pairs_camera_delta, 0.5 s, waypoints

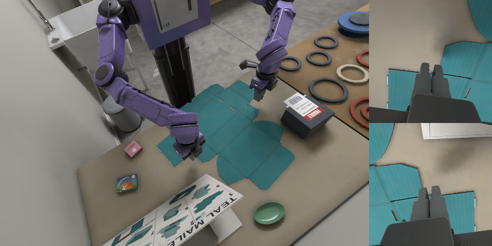R 30 118 643, 15 54 83, -75 61 -25, 6. L 312 -110 740, 15 54 83, -75 61 -25, 6. Base. Camera 653, -15 -54 -83

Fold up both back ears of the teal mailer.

R: position x=+9 y=+22 z=+37 rotation rx=-0.1 ry=+0.1 rz=-0.1 grip=-6 | L: position x=+5 y=+26 z=+35 rotation rx=-0.5 ry=+0.2 rz=+0.0 grip=-6
